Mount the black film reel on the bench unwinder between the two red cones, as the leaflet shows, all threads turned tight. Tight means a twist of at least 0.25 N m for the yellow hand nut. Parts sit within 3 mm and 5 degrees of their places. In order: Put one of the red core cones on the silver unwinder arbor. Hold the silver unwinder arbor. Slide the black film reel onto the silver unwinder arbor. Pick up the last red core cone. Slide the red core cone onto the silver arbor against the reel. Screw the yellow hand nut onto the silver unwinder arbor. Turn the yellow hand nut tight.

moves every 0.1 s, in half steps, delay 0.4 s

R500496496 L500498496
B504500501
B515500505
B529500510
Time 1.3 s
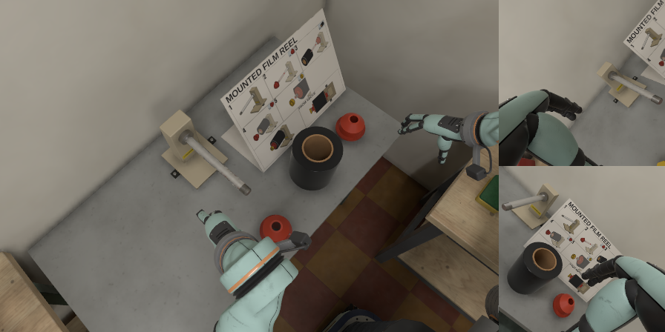C567 R580677333500600500433500574080t513490603i518589604m503590605e655677316 L481658281500600500567500426080t513510603i518411604m503410605e484655202

B540500513
R488504509 B547500515
B549500516
B546500515
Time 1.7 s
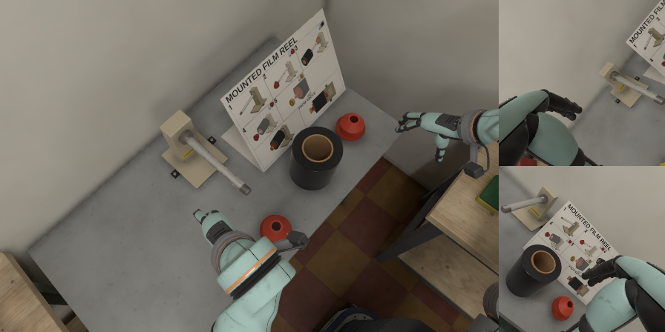C567 R574676336499600500432499573080t513490603i518589604m503590605e648677322 L477657282499600500568500427080t513510603i518411604m503410605e479655206

B537499513
B525499509
L511490487 B512500504
hold
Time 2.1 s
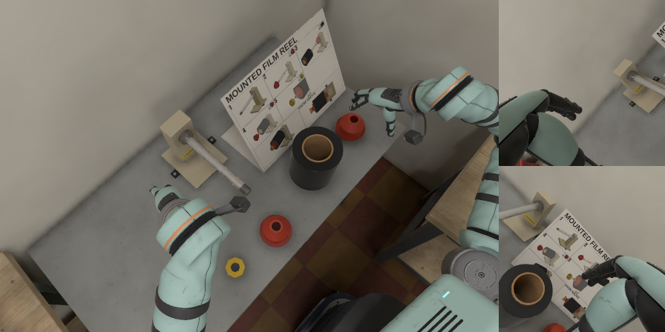C567 R549677354501600499428501570080t513490603i518589604m503590605e628677339 L454659295500600499572499430080t513510603i518411604m503410605e464655215

hold
hold
hold
hold
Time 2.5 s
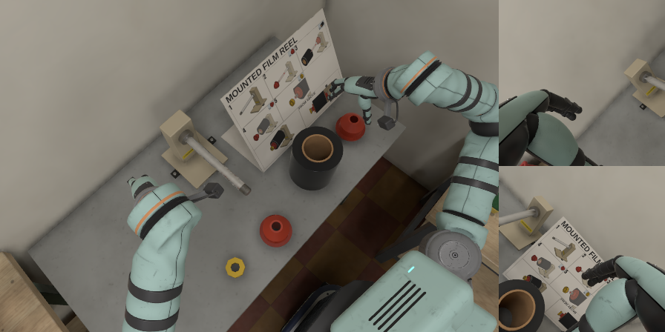C567 R545677356500600500427500569080t513490603i518589604m503590605e622677344 L451658296500600500573500431080t513510603i518411604m503410605e460655217

hold
hold
hold
hold
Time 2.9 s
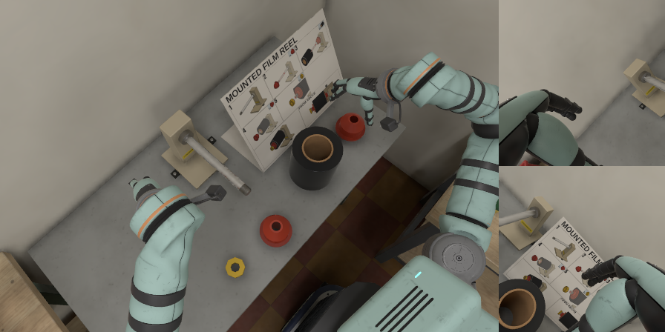C567 R545677356500600500427500569080t513490603i518589604m503590605e622677345 L451659296500600499573499431080t513510603i518411604m503410605e460655218

hold
Lt500502499i500497498m500499499
Lt500509496i500490495m500493497
Lt500515492i500486492m500489494
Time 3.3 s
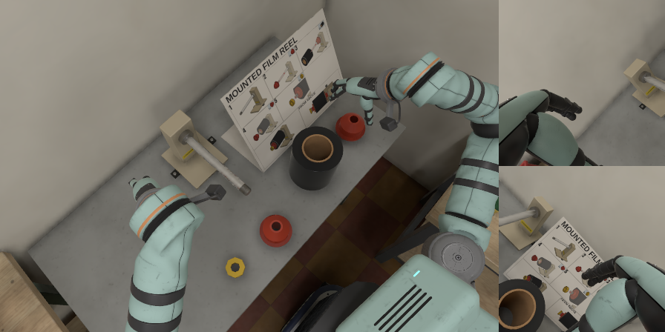C567 R545677355500600500427500569080t513490603i518589604m503590605e622677345 L451658296500600500573500431080t513510603i518411604m503410605e460655218

Lt499517488i500482487m500483489
Lt500514489m500488491
Lm500491492
Lm500494495
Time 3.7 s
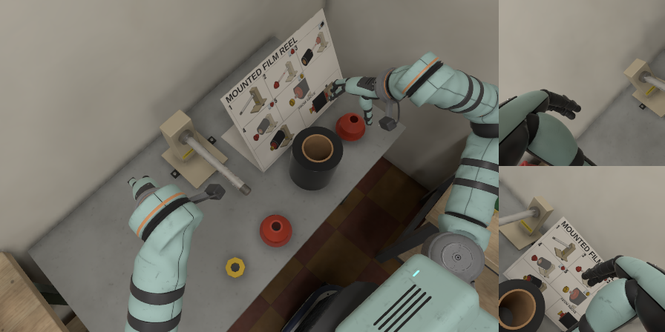C567 R545677356500600500427500569080t513490603i518589604m503590605e622677345 L451658296500600500573500431080t513521599i518401599m503403601e460655218

hold
L502500496t500498501i500502502m500502502
L514514499500508506500t500493506i500507506m500509507
L530534503498518510500t500489509i500511509m500512509
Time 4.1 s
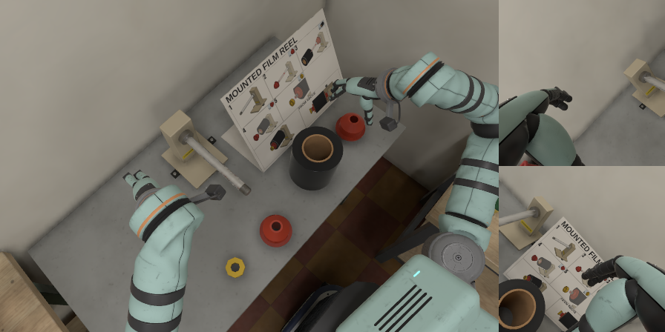C567 R545677356500600500427500569080t513490603i518589604m503590605e622677345 L451658296500600500573500431080t512531590i518391590m503392592e460655218

L546556506497528516500t500490508i500512509m500512509
L557572509495536520500t500492505i500506504m500505503
L563580509495538522500i500506503m500505502
L565582509495538522500t500496502i500503501m500501500
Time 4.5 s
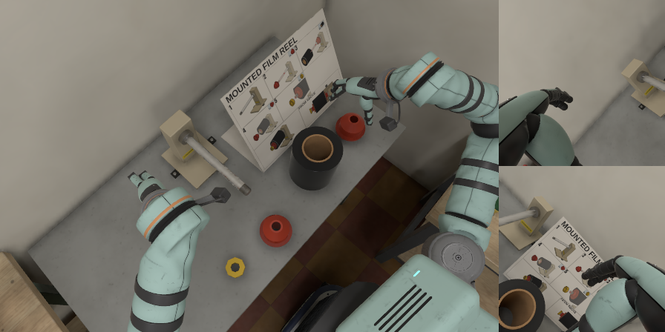C567 R545677356500600500427500569080t513490603i518589604m503590605e622677345 L455664297494600499566503425080t512524596i518398597m503399599e458657217

L563582509495540520500t500501499i500507503m500504501
L563580509495540520500t500506496i500501501m500500501
L563580509495538522500t500499500m500501501e488554533
L563582509495538522500t500492503i500503501m500502501
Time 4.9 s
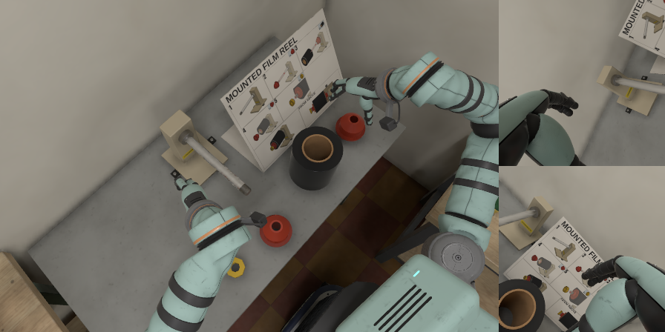C567 R545677356500600500427500569080t513490603i518589604m503590605e622677345 L467680299478597499544509410080t512518600i518405600m503404601e453666217

L563582509495538520500t500499500i500499500m500501500
L562580507497538520500t500498501i500499500
L562582507497540522500t500497501i500503501m500502501
L560582507495540522500t500502499i500500499m500499500
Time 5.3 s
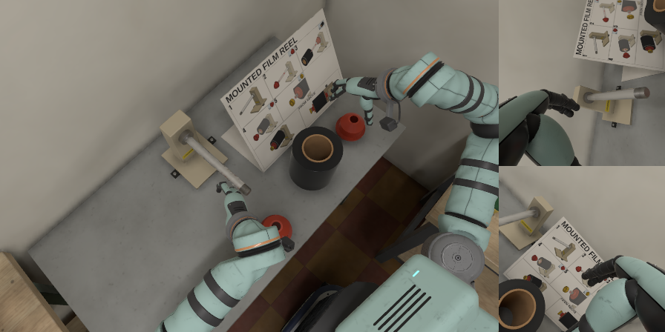C567 R545677356500600500427500569080t513490603i518589604m503590605e621677345 L480699302461592505513511401080t512517599i518406602m503406602e450676224

L560582507495538522500t500499500i500501500
L558584507495536522500t500503500i500497499
L546588506497530516500t500500501e513578527
L534590502498522510500
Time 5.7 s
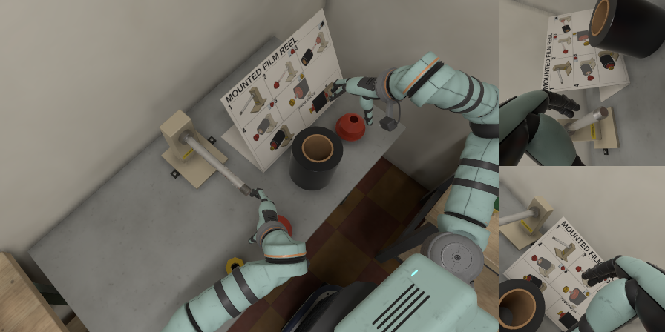C567 R545677356500600500427500569080t513490603i518589604m503590605e621677345 L495720305448583517477506403080t512515600i518408602m503407603e451688232

L518578497500512506500
L506560496
L500532498
L500508498
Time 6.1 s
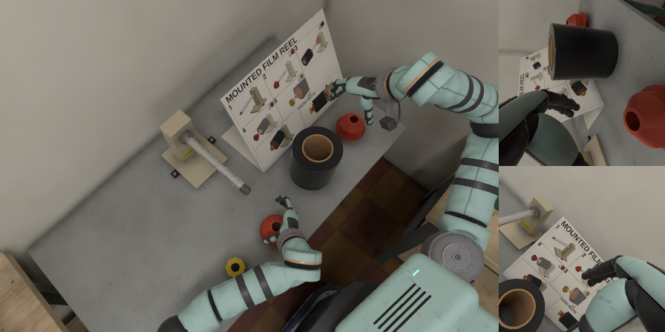C567 R545677356500600500427500569080t513490603i518589604m503590605e622677345 L504737307443578526459500409080t512516601i518406602m503406603e455703239

hold
hold
hold
hold
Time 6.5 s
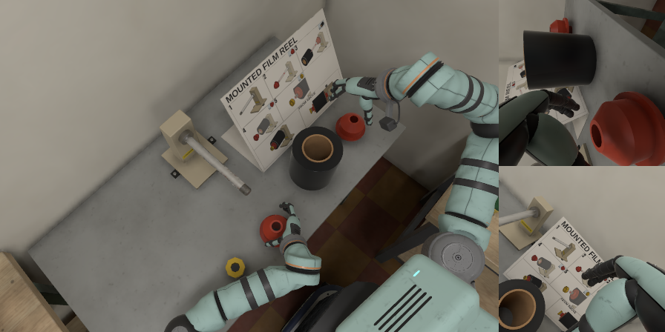C567 R545677356500600500427500569080t513490603i518589604m503590605e622677345 L505746307443577527457500410080t512516601i518406602m503406603e455710239

L500496496
L500494496
L500494496
L500496496
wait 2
L500500498t500497501i500502501m500501500
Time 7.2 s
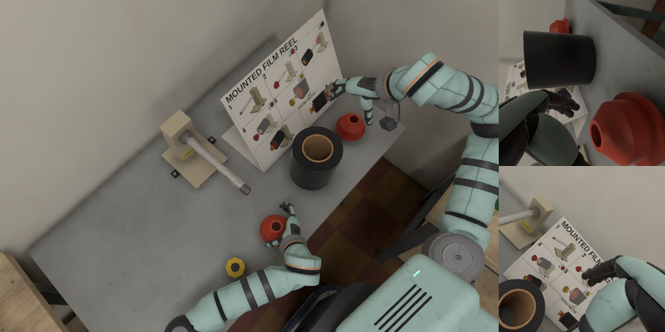C567 R545677356500600500427500569080t513490603i518589604m503590605e622677345 L505746307443577527457500410080t512516601i518406602m503406602e455710239

L500504498t500493502i500504501
L502506496t500497501i500502501
L502508496t500497501i500502501
L502508498t500491502i500506502m500503501
L502508498t501481503i500513503m500506501
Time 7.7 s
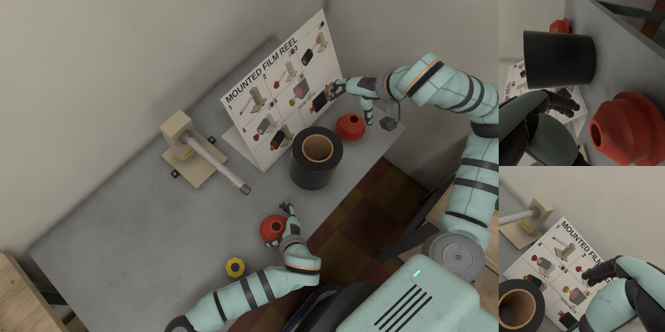C567 R545677356500600500427500569080t513490603i518589604m503590605e622677345 L505747307443577527458500409080t513514602i518408602m503406602e455710238

L500508498t501478503i500514503m500507502
L500508498t500509498i500495499m500500501
L502508498
L502508496
